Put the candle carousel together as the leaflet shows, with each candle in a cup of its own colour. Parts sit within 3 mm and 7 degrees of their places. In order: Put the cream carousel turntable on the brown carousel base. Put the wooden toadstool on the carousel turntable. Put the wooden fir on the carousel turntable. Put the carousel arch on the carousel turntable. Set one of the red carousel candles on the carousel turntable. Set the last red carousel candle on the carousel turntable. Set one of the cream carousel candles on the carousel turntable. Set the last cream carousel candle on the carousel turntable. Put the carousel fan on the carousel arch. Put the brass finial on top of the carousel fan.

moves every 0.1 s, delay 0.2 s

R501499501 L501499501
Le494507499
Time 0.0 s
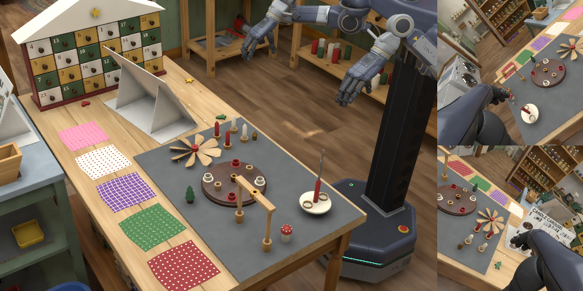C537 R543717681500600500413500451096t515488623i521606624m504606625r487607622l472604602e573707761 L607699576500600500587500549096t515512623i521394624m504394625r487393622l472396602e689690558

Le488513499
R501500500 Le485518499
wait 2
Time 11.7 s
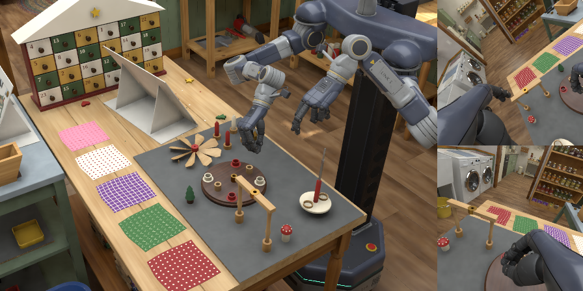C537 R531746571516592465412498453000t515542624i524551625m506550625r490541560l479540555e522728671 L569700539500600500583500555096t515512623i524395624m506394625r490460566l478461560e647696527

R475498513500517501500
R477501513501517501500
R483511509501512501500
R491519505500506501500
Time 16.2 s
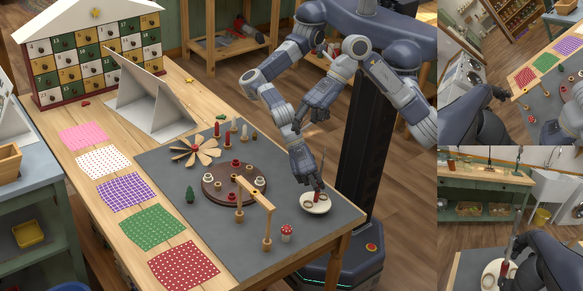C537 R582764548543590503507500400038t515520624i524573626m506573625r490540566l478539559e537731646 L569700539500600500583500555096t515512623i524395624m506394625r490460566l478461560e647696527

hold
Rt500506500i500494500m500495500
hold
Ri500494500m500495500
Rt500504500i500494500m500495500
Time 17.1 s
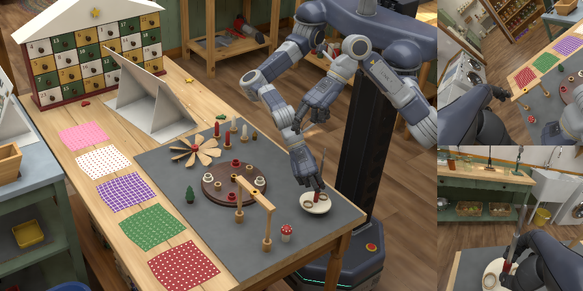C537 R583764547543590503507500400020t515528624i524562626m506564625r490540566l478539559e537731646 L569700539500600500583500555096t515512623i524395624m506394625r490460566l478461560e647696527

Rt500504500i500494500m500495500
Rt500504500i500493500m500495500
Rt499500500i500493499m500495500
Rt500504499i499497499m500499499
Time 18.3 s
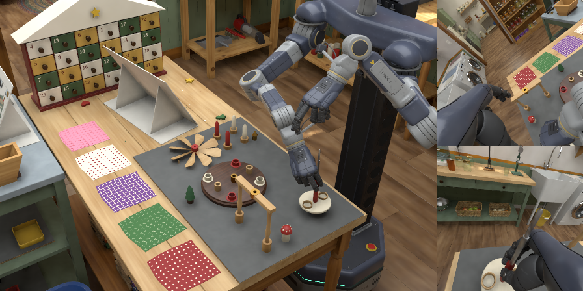C537 R582763547543590503507500400004t517535624i522550624m505559626r490540561l479539555e537730646 L569700539500600500583500555096t515512623i524395624m506394625r490460566l478461560e647696527

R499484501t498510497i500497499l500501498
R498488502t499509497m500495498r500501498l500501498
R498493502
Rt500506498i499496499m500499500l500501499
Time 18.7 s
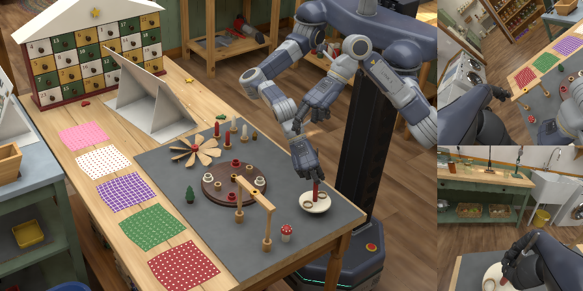C537 R582756547543590503507500400000t517540623i523550624m506552623r491540558l479540552e536727645 L569700539500600500583500555096t515512623i524395624m506394625r490460566l478461560e647696527

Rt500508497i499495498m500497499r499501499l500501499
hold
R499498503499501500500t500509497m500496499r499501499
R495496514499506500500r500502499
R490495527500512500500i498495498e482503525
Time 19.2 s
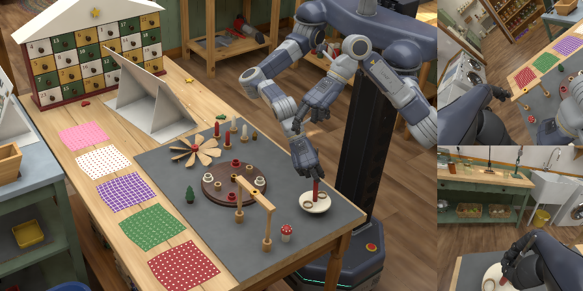C537 R582756547543590502507500400000t517540623i524549624m506553624r490541556l478542551e536727645 L569700539500600500583500555096t515512623i524395624m506394625r490460566l478461560e647696527

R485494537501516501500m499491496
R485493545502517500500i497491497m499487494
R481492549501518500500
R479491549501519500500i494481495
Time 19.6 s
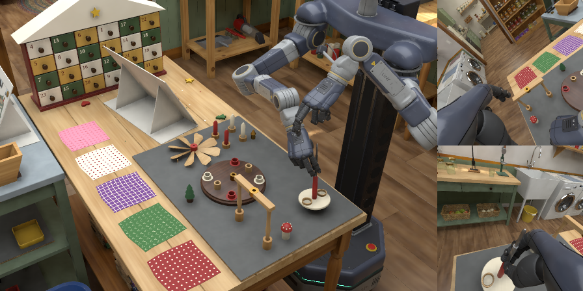C537 R578754559542591494485500401000t517548620i528562628m507556626r490543556l478542551e528730658 L570700537500600501583500555096t515512623i524395624m506394625r490460566l478461560e647695527

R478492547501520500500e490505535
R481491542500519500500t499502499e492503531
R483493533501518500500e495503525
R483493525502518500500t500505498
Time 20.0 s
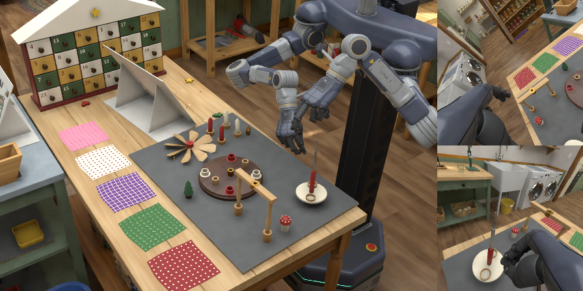C537 R569750578538591481457499410000t516545621i524551626m506551624r490543556l478542551e524733675 L568699540500600500584500555096t515512623i524395624m506394625r490460566l478461560e647695528

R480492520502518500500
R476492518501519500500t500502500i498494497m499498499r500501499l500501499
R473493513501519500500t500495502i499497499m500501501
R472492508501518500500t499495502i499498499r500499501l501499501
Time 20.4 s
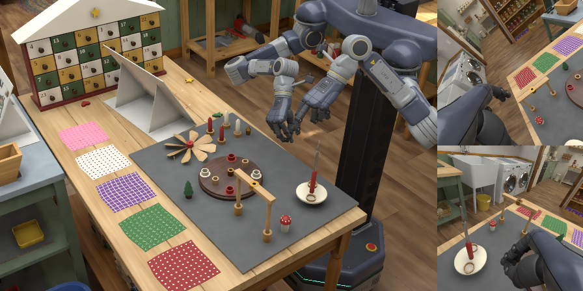C537 R559746587531591473433501426000t516545621i524551626m506551624r490543556l478542551e523734682 L569700538500600500583500555096t515512623i524395624m506394625r490460566l478461560e647696528

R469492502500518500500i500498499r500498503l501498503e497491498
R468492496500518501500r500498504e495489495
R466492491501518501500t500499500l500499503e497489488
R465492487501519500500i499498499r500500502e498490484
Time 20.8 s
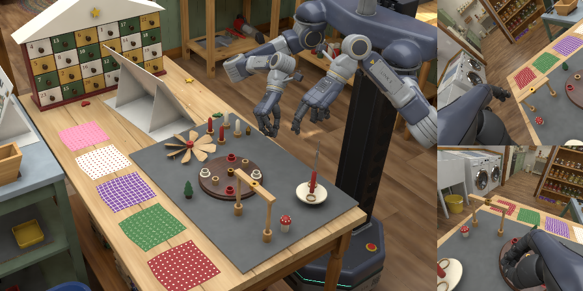C537 R545743588522591466415501447000t515541623i524550625m506552625r490542558l479541553e521731681 L569700539500600500583500555096t515512623i524395624m506394625r490460566l478461560e647696527

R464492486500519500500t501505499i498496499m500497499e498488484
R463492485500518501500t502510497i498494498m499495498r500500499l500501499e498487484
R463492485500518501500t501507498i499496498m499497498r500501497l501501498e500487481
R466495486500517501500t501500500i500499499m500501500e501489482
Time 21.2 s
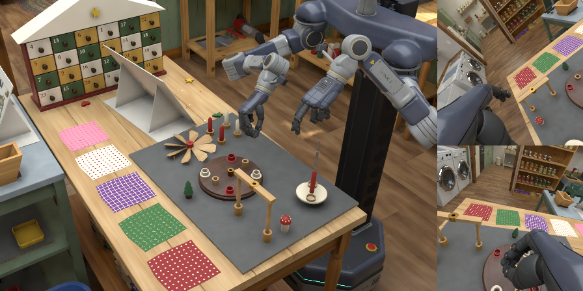C537 R528740581512592462404502473000t515542623i523549625m506551624r490542560l478540554e520725674 L569700539500600500583500555096t515512623i524395624m506394625r490460566l478461560e647696527

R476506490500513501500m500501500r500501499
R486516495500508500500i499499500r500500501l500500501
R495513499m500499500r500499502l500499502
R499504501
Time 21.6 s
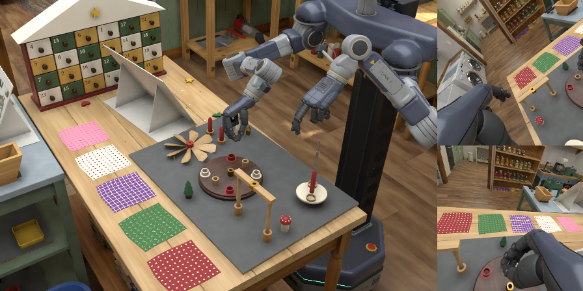C537 R516742576504592461400502493000t515541623i524550625m506552624r490542558l479541553e521724669 L569700539500600500583500555096t515512623i524395624m506394625r490460566l478461560e647696527

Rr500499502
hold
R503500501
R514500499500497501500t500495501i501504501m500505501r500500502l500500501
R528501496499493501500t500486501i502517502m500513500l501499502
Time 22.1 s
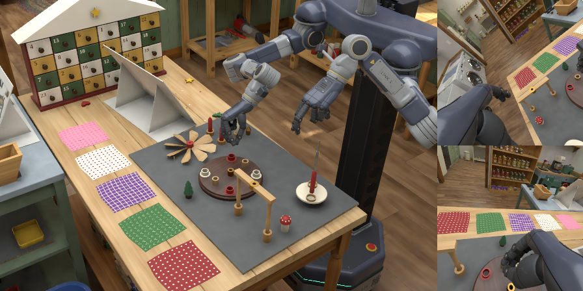C537 R516744576504592460400501494000t515541623i523550625m506552625r490541560l479540554e522725669 L569700539500600500583500555096t515512623i524395624m506394625r490460566l478461560e647696527

R538502493499490500500t500481501i502523501m500520500l501498503e504502492
R544502492499489500500t500484501i500516500m500517500r499500502l501498503e505502489
R546502492499488500500i499510498l500500502e506503487
R546503492500488500500r500500502l500500501e507503486
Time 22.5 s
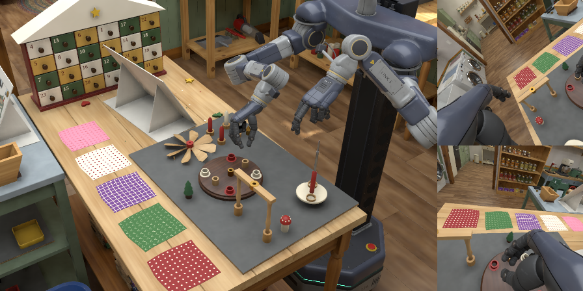C537 R529744573508591460402501482025t515527624i525567627m506567625r491541562l479539557e523726665 L569699539500600500583500555096t515512623i524395624m506394625r490460566l478461560e647696527

R545503492500488500500r500500502l500501501e508502485
R546503492499488500500e509502484
R546505493499489500500e510503483
R545507493499491500500r500499501l500500501e512503482
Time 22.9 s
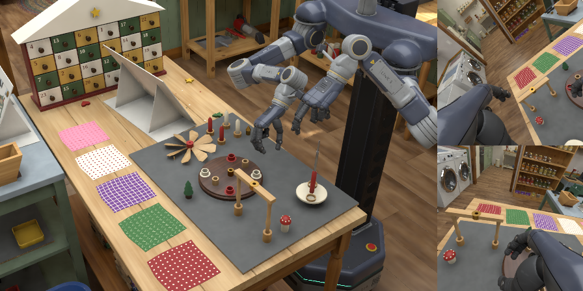C537 R550746569515591462407500464038t515521625i524573625m506573625r490541565l479539559e527727658 L569700539500600500583500555096t515512623i524395624m506394625r490460566l478461560e647696527

R543510493499493500500e513504482
R541513495500495500500e515506482
R533514497e514506485
R524511498500499499500
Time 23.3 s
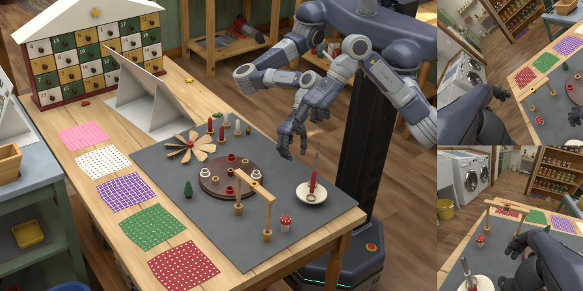C537 R570750565519591463412499453038t515520625i524573625m506573625r490540566l479539560e533729649 L569700539500600500583500555096t515512623i524395624m506394625r490460566l478461560e647696527

R512506500
hold
hold
R500499501
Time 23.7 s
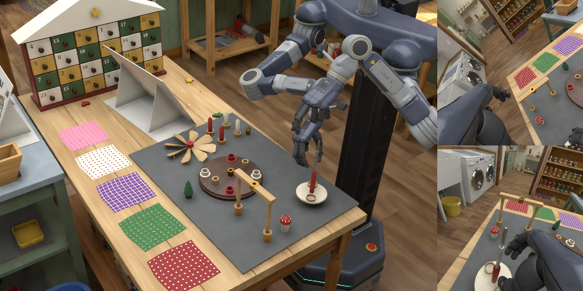C537 R579754563520591464413500451038t515520625i524573625m506573625r490540566l479539560e536730646 L569700539500600500583500555096t515512623i524395624m506394625r490460566l478461560e647696527

R501501500
R504510496499500500500
R506519493
R506521492
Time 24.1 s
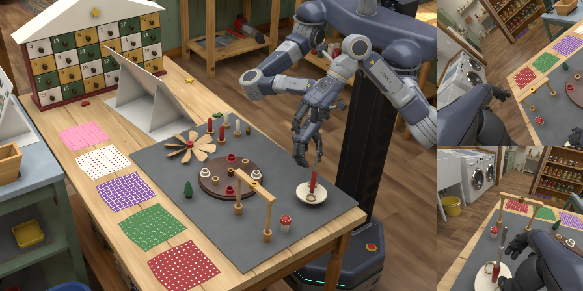C537 R579755563521591463413500451038t515520625i524573625m506573625r490540566l479539560e537731646 L569700539500600500583500555096t515512623i524395624m506394625r490460566l478461560e647696527

R505519493
R503511497e502502499
R501503500
hold
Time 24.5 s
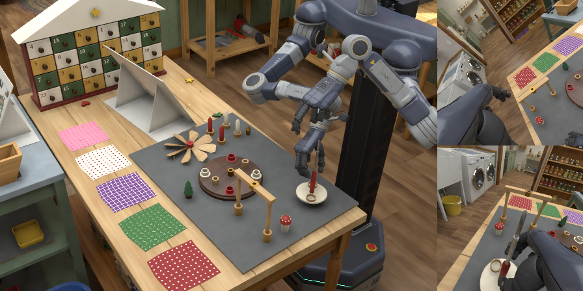C537 R581764559521591463413500451038t515520625i524573625m506573625r490540566l479539560e540734645 L569700539500600500583500555096t515512623i524395624m506394625r490460566l478461560e647696527

hold
R500499503t500506499i500497500m500496500
R499499504i500496500
Rm500495500
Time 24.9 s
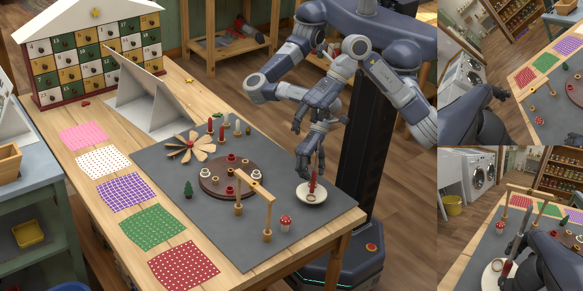C537 R581764559521591463413500451037t515521625i524573625m506573625r490540566l479539560e539734646 L569700539500600500583500555096t515512623i524395624m506394625r490460566l478461560e647696527

Rt500504500i500496500m500495500
Ri500496500m500495500
Ri500496500m500495500
Rt500503500i500496500m500495500
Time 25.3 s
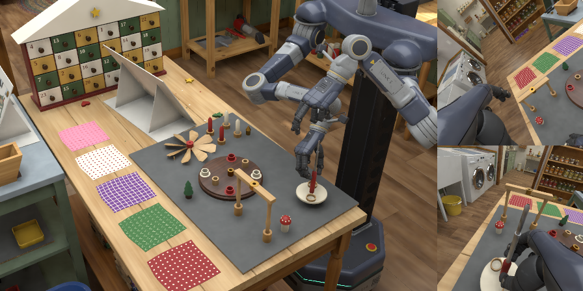C537 R581764560521591463413500451024t515528624i524567625m506566625r490540566l479539560e539734646 L569700539500600500583500555096t515512623i524395624m506394625r490460566l478461560e647696527

Rt500503500i500496500m500495500
Rt500504500i500496500m500495500
Rt500504500i500496500m500495500
Rt500504500i500496500m500495500
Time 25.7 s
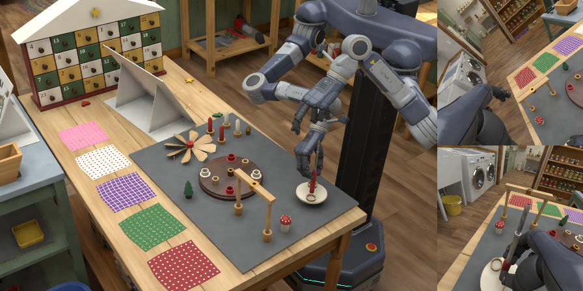C537 R581764560521591463413500451016t515531624i524563625m506560625r490540566l479539560e539734646 L569700539500600500583500555096t515512623i524395624m506394625r490460566l478461560e647696527

Rt500504500i500496500m500495500
Rt500499500i500495500m501500500
Rt500503499i499499500m500499499
Rt501509497i499498499m500497498r500500498l500501498
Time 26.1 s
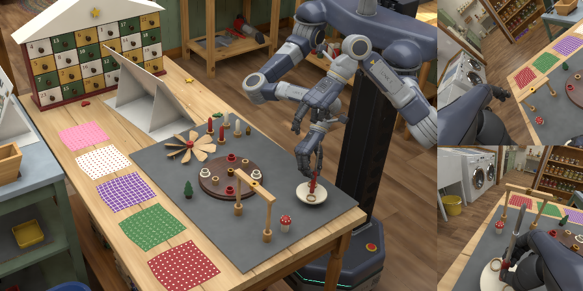C537 R581764560521591463413500451010t515533625i524559625m506556626r490540566l479539560e539734646 L569700539500600500583500555096t515512623i524395624m506394625r490460566l478461560e647696527

Rt501512497m499496498r500500497l501500497
Ri499497498l501501497
Ri499496499m500494498r500500497l501501497
Ri499495498r500500497
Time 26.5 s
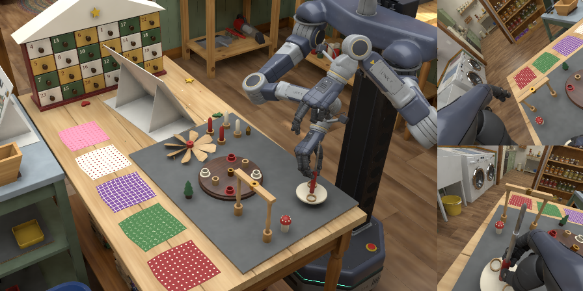C537 R581764560521591463413500451009t515534624i524560625m506557625r490540563l479539557e539734646 L569700539500600500583500555096t515512623i524395624m506394625r490460566l478461560e647696527

Rl500500498
R501499502r500500497l500500498
R501497502
R501493502m499493497r500501497l500501498
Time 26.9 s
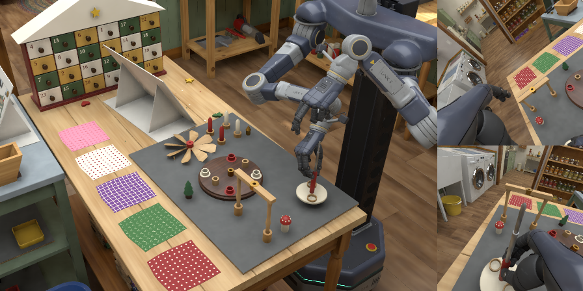C537 R581764560520591463413500451009t515534624i524559625m507557626r490540560l479540555e539734646 L569700539500600500583500555096t515512623i524395624m506394625r490460566l478461560e647696527

R500489502t501510497l500501498
R500486501i499495499r500501498l500501498
R501484501t502511496r500501498
R501484502t502513496i499494498m500492496l500501499
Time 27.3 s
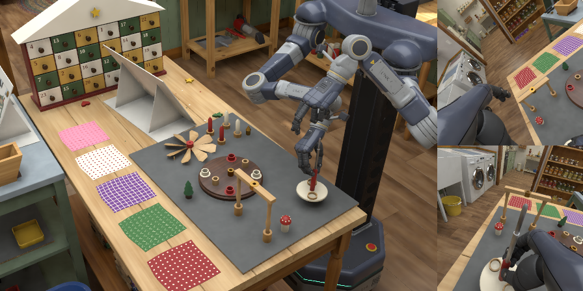C537 R581760560520591463413500451009t515534624i524559625m506557626r490541557l478541552e539732645 L569700539500600500583500555096t515512623i524395624m506394625r490460566l478461560e647696527

R500487502i499493498r499501499
R500491501r499502499e498493498
hold
hold
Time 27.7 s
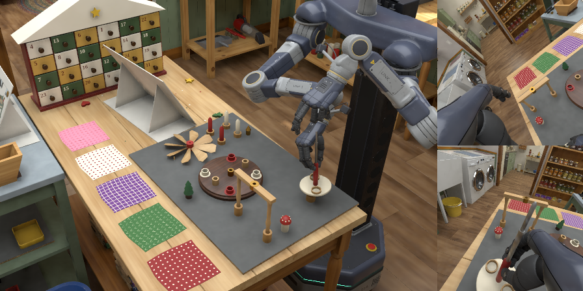C537 R581755560521591463413500451008t515535624i524559625m507556626r490542556l478542551e539730644 L569699539500600500583500555096t515512623i524395624m506394625r490460566l478461560e647696527

hold
hold
R487497507499494501500
R473494513499489502500
R464492517499486501500
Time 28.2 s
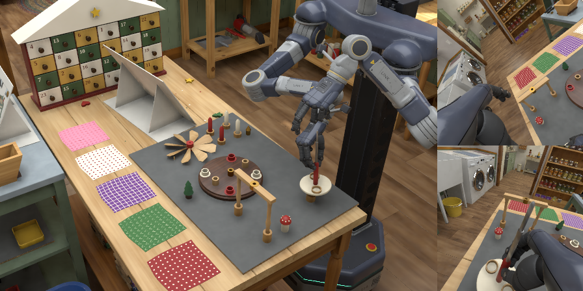C537 R580755560521591463413500450008t515535624i524559626m507556626r490543556l478542551e536730646 L569700539500600500583500555096t515512623i524395624m506394625r490460566l478461560e647696527

R460492518500484501500e471498546
R458491518499484502500e474495548
R459491518499484502500e479495548
R459491518499483502500
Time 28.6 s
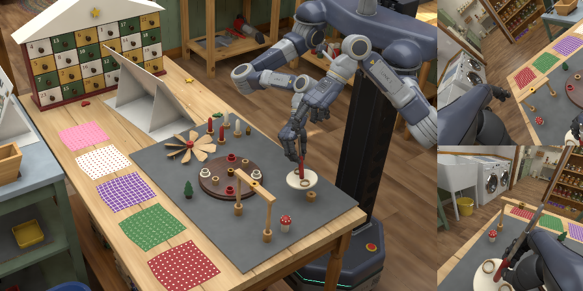C537 R564752567526591468427497432007t515535624i524560626m507554625r490543556l478542551e525729666 L569700539500600500583500555096t515512623i524395624m506394625r490460566l478461560e647696527

R458491518499483502500
R458491518499483502500
R458491518500483502500
R457493518500484502500
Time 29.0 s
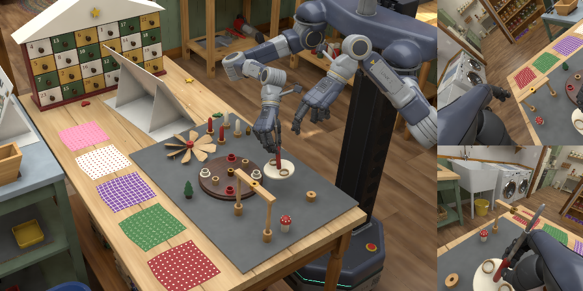C537 R545748575531591474446494416007t515535624i524560626m507554625r490543556l478542551e520727685 L569699539500600500583500555096t515512623i524395624m506394625r490460566l478461560e647696527

R456497517499485502500
R457503515499488501500
R459508512500492501500t503512496i498492497m499496498e500500505
R466511509500496501500e500500502
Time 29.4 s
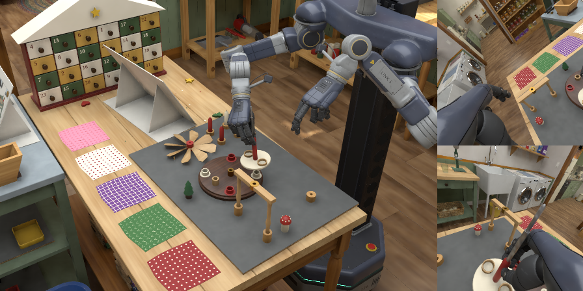C537 R526746583534592481467492406007t515535624i524560626m507554625r490543556l478542551e519727693 L569700539500600500583500555096t515512623i524395624m506394625r490460566l478461560e647696527

R476510505
R488506503
hold
hold
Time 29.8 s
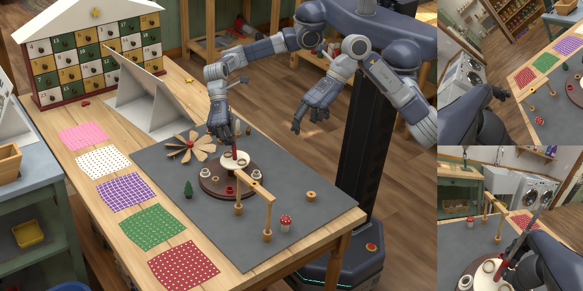C537 R512751586535592483473492404007t515535624i524560626m506554624r490543556l478542551e520727693 L569700539500600500583500555096t515512623i524395624m506394625r490460566l478461560e647696527

Rt502512496i498490496
hold
hold
R496502501500499500500m500499500
